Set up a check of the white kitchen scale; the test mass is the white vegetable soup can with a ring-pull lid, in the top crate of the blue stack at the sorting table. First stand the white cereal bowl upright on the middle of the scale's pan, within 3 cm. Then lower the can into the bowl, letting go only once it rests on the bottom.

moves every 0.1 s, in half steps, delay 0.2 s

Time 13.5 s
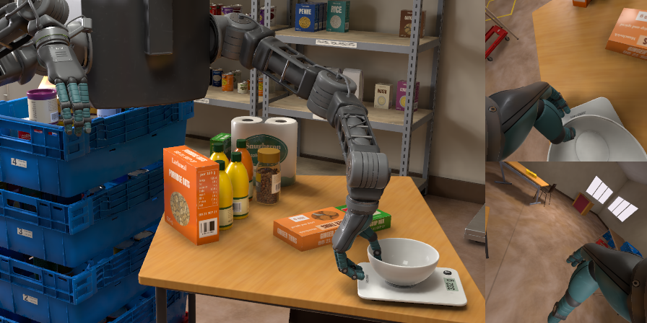C517 R422577574499600500550500413096t515488623i521606624m504606625r487607622e332575607 L565658601555583510584445501030t515476624i521431625m504431625r487430622e552586679

L462416527497504512500t500529500i500471500m500471500r500477501e539470537
L453418538499504514500t500526500i500477501m500474500r500476500
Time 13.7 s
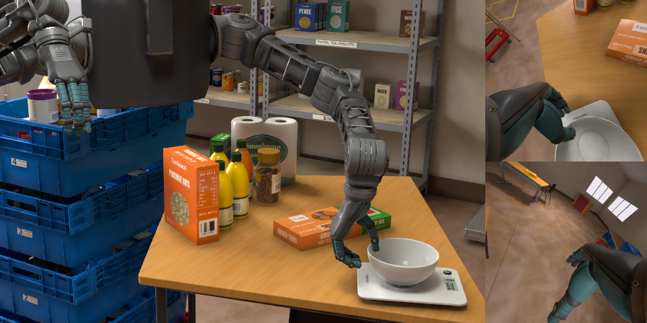C517 R422577574500600500550500413096t515488623i521606624m504606625r487607622e332575607 L563651601554584509584446501032t515477624i521430625m504429625r487429622e554584680

L443422543499504516500r500484499
L437426547499504516500i500495499r500491499
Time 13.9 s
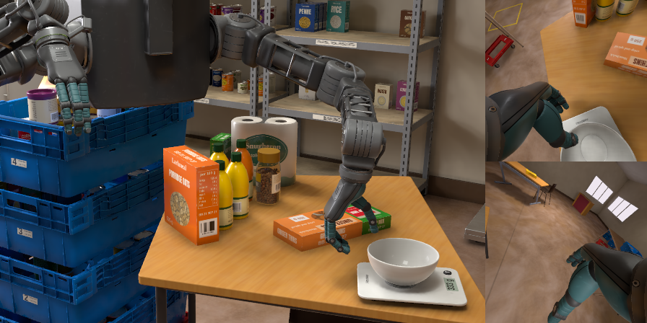C517 R422577574500600500550500413096t515488623i521606624m504606625r487607622e332575607 L559642603550586507586450500064t515492625i521413626m504413626r487414622e559581684

L436428549499504514500
L434432549499504514500
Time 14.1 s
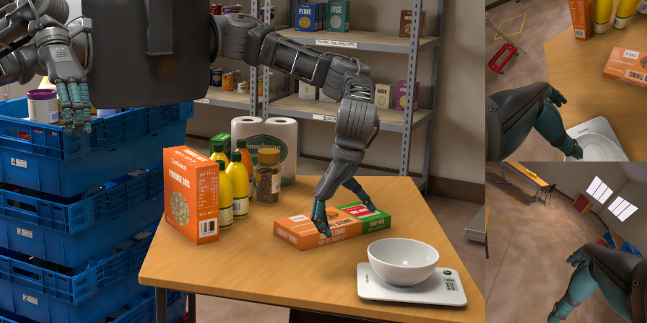C517 R422577574500600500550500414096t515488623i521606624m504606625r487607622e332575607 L553634608546589506589454499093t515507624i521400626m504399626r487401622e562579689

L432434551499504514500
L432436551499504514500e516486531
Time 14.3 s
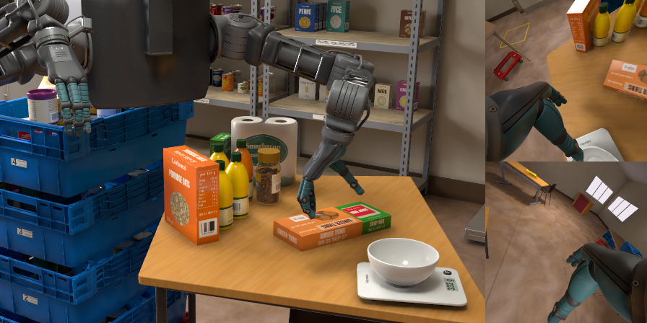C517 R422577574500600500550500413096t515488623i521606624m504606625r487607622e332575607 L546626613541591505591459497094t515508624i521401626m504398625r487398622e565578693

L432438551499504514500e514484527
L430438552499502516500
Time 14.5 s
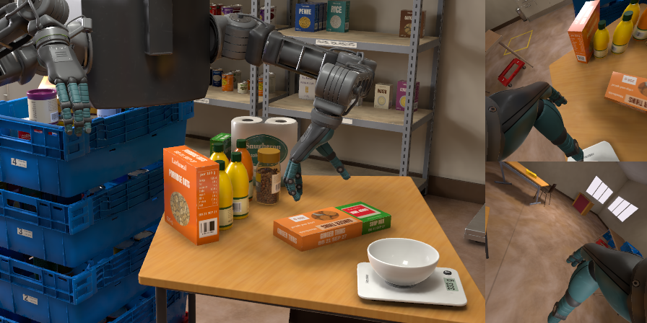C517 R422577574500600500550500413096t515488623i521606624m504606625r487607622e332575607 L539619619537593503593463496094t515508624i521402627m504398625r487397622e567577697

L428440554501502516500
L428440554501504516500
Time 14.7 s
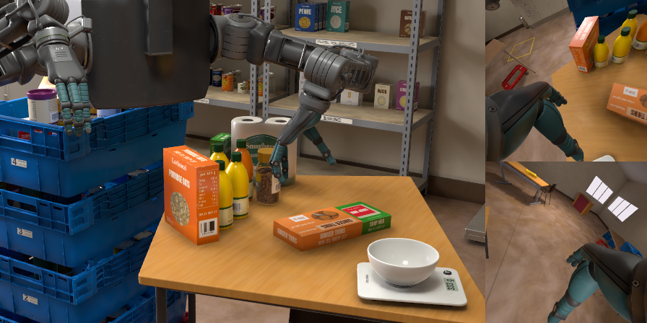C517 R422577574500600500550500413096t515488623i521606624m504606625r487607622e332575607 L531612625533595502594468495094t515508624i521402627m504398625r487397622e568575700

L428440552499504514500
L430442552499504514500
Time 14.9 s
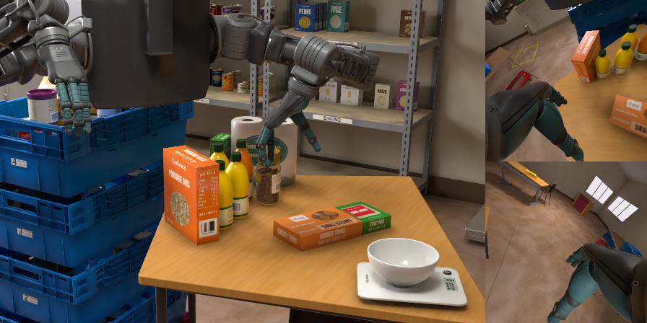C517 R422577574500600500550500413096t515488623i521606624m504606625r487607622e332575607 L524606631527596502596473494094t515508624i521402627m504398625r487397622e569574703

L428444554499504516500e505484508
L428444554501504518500
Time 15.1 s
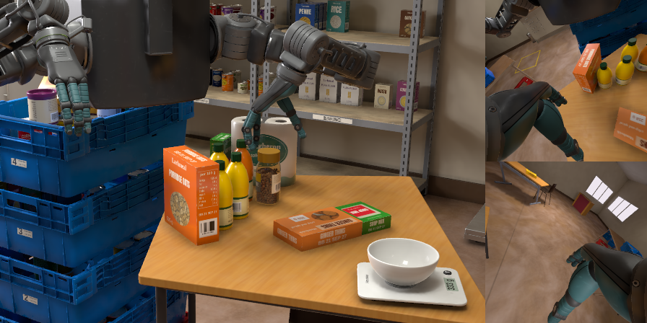C517 R422577574500600500550500413096t515488623i521606624m504606625r487607622e332575607 L516599636523597501597478492094t515508624i521402627m504398625r487397622e570574704

L430444552499504516500
L434448549499504516500
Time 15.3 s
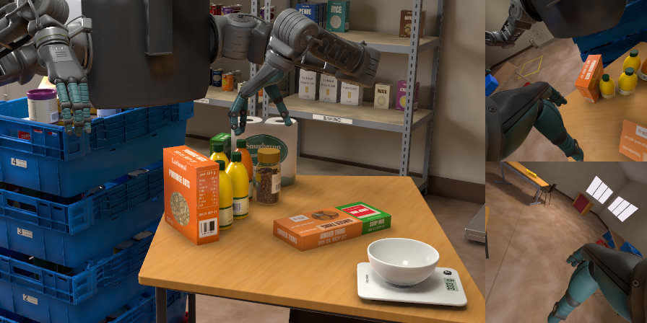C517 R422577574499600499550500413096t515488623i521606624m504606625r487607622e332575607 L508594642517598500598483491094t515508624i521402627m504398625r487397622e570572705

L439454545499504516500
L456468533501504516500
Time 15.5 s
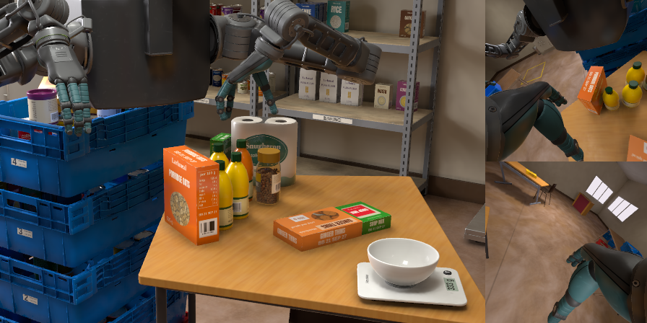C517 R422577574500600500550500413096t515488623i521606624m504606625r487607622e332575607 L500588648512599500599488489094t515508624i521402627m504398625r487397622e571571705

L473480520501504512500
L487490509501502508500
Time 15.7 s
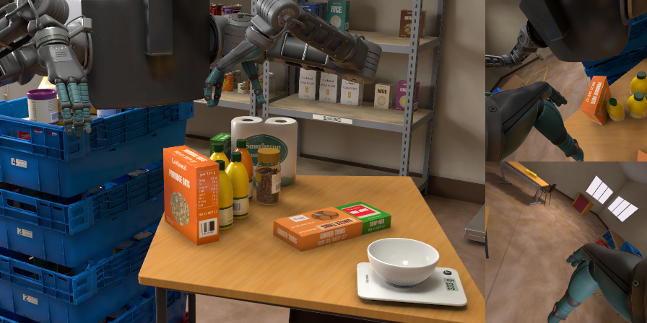C517 R422577574499600500550500413096t515488623i521606624m504606625r487607622e332575607 L493583653506600499599494488094t515508624i521402627m504398625r487397622e571570705

hold
hold
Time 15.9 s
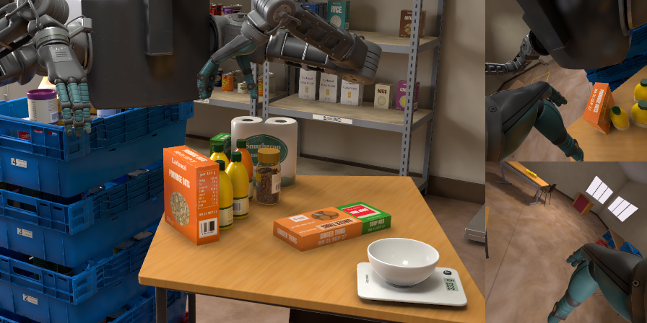C517 R422577574499600500550500413096t515488623i521606624m504606625r487607622e332575607 L490580656502600500599498486094t515508624i521402627m504398625r487397622e571571705

hold
B498499502
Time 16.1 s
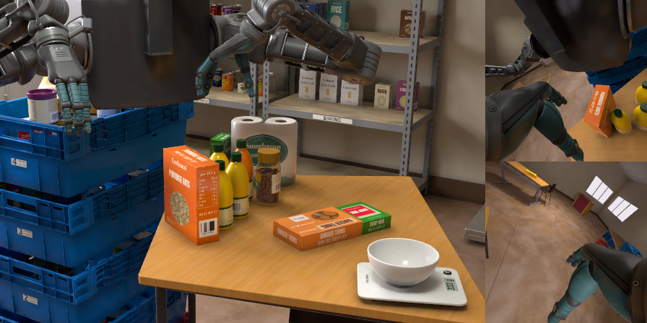C517 R422577574499600500550500413096t515488623i521606624m504606625r487607622e332575607 L489580656500600500599500486094t515508624i521402627m504398625r487397622e571571705

B494496506
B488493512
B480489519
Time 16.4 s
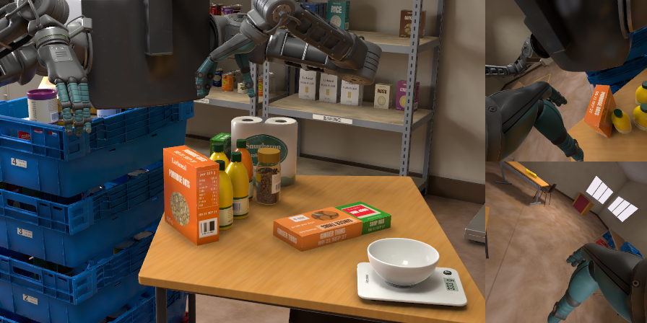C517 R422577574500600499550500414096t515488623i521606624m504606625r487607622e332575607 L490580656500600500599500486094t515508624i521402627m504398625r487397622e570571705

B473485526
B467482531
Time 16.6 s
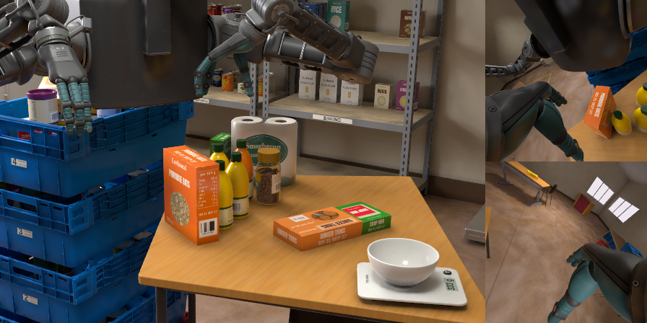C517 R422577575500600499552500414096t515488623i521606624m504606625r487607622e331575607 L488580658500600500599500488094t515508624i521402627m504398625r487397622e568571708

B461480537
B455479542
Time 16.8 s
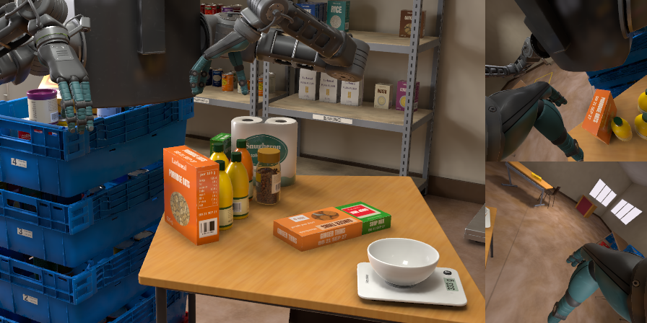C517 R422577578500600500555500416096t515488623i521606624m504606625r487607622e329575606 L485580664500600500600500491094t515508624i521402627m504398625r487397622e562571717

B449478546
B444477550
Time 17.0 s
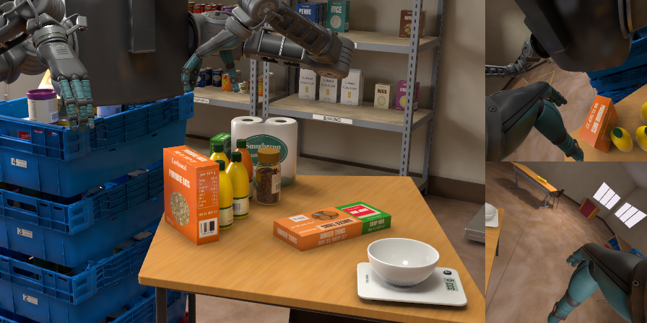C517 R421577582499600499559500419096t515488623i521606624m504606625r487607622e327575606 L479580671500600500600500497094t515508624i521402627m504398625r487397622e554571728

B439477553
B435479556
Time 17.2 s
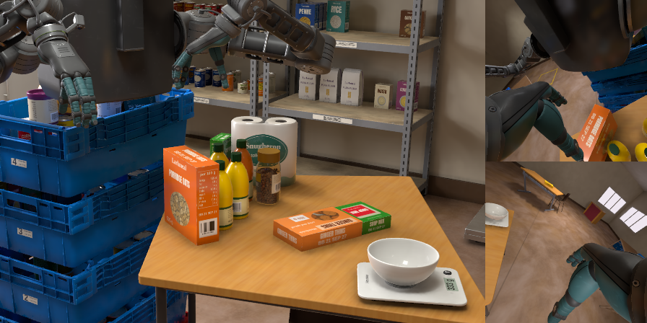C517 R420577589500600499564500424096t515488623i521606624m504606625r487607622e325575605 L472580681500600500600500503094t515508624i521402627m504398625r487397622e543571743

B431482557
B430484558
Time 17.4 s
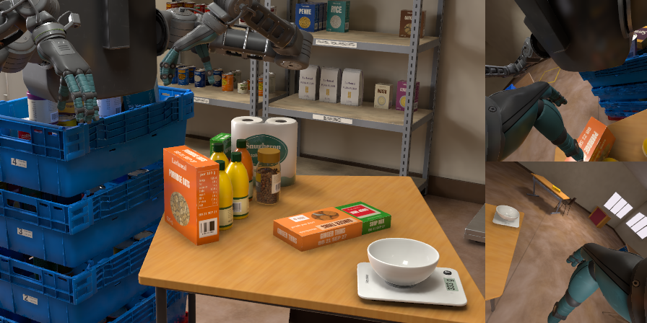C517 R418577596499600499570500429096t515488623i521606624m504606625r487607622e322575606 L462580693500600500599500511094t515508624i521402627m504398625r487397622e528571760

B429486558
B429490558
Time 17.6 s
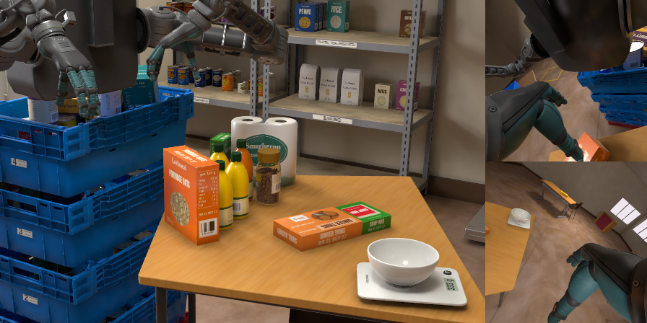C517 R416577606499600499576500435096t515488623i521606624m504606625r487607622e320575608 L452580706500600500598500520094t515508624i521402627m504398625r487397622e512571779

B431494556
B434496554
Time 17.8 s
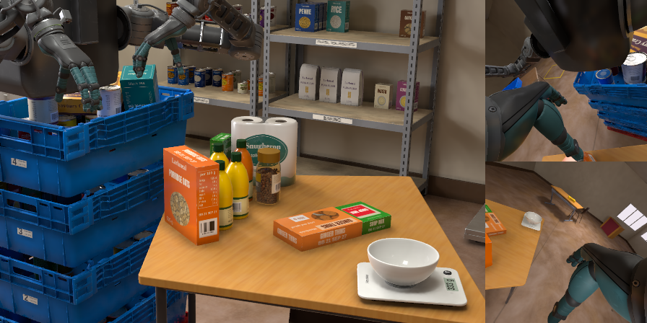C517 R413577617499600499581500442096t515488623i521606624m504606625r487607622e317575610 L440580720500600500596500528094t515508624i521402627m504398625r487397622e494571798

B438499551
B443502548
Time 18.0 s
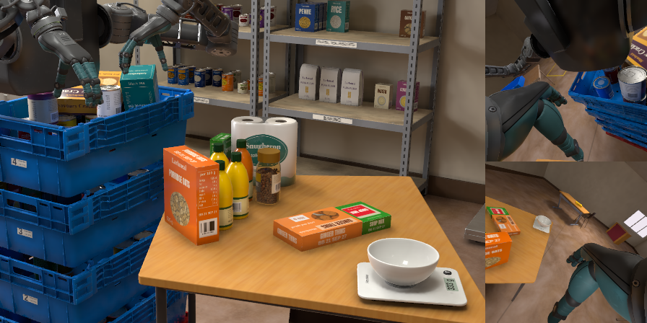C517 R410577629500600499586500449096t515488623i521606624m504606625r487607622e316575614 L429580734500600500593500536094t515508624i521402627m504398625r487397622e476571816

B449503543
B455504538
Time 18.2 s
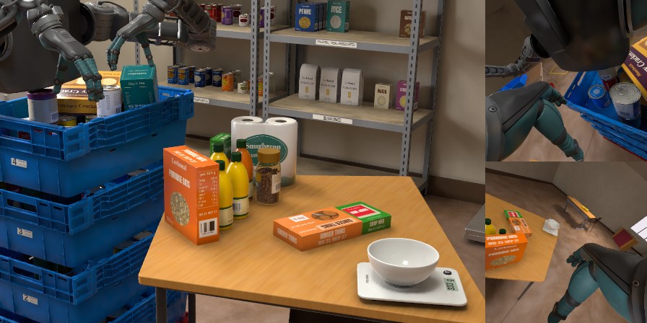C517 R408577640500600499590500456096t515488623i521606624m504606625r487607622e314575618 L418580746500600500590500543094t515508624i521402627m504398625r487397622e459571832

B461505533
B468505528
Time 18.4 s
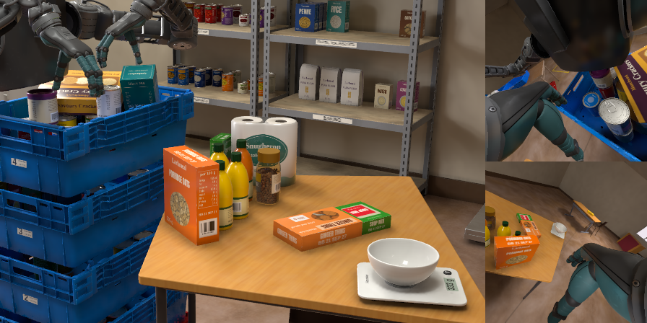C517 R406577651500600499593500462096t515488623i521606624m504606625r487607622e314575621 L409580757500600500587500549094t515508624i521402627m504398625r487397622e444571845

B476505521
B484504515
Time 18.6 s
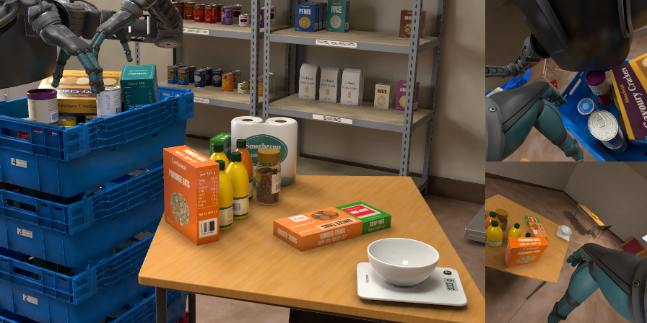C517 R404577658500600499594500467096t515488623i521606624m504606625r487607622e314575625 L401580765500600500584500554094t515508624i521402627m504398625r487397622e432571854

B491502508
hold
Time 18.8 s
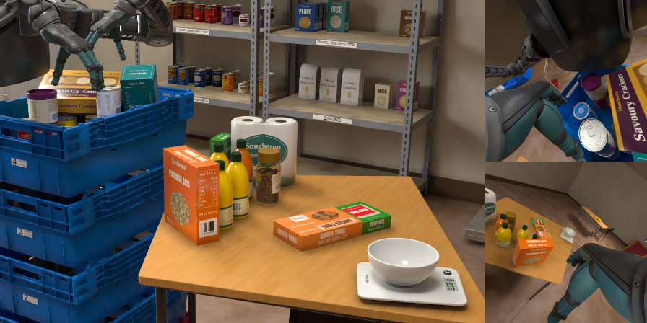C517 R402577664500600499595500470096t515488623i521606624m504606625r487607622e313575627 L396580770500600500583500557094t515508624i521402627m504398625r487397622e424571861

hold
hold
